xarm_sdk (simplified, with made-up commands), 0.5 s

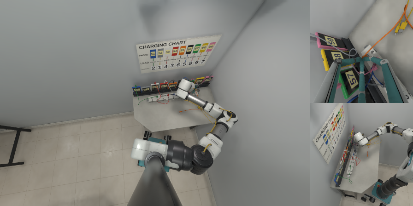R 632 -263 85, 40 -46 -79, -48 63 -61, 0, tips 0 -3 200, 5 5 201, -2 4 200. Base. Camera 38 3 1078, 35 8 -93, 20 -98 0
arm.set_servo_cartesian([631.6, -262.8, 85.1, -142.5, 1.6, -141.5])
arm.set_gripper_position(0)
arm.move_thumb(0.0, -3.3, 200.0)
arm.move_index(5.0, 4.7, 200.5)
arm.move_middle(-2.5, 4.2, 200.1)
base.move(0.0, 0.0, 0.0)

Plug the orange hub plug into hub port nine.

arm.set_servo_cartesian([631.3, -266.5, 83.7, -146.7, 1.4, -142.0])
arm.set_gripper_position(115)
arm.move_thumb(0.0, 14.7, 192.4)
arm.move_index(-16.5, -9.4, 189.6)
arm.move_middle(17.6, -10.0, 190.0)
base.move(-0.1, 0.0, 0.0)
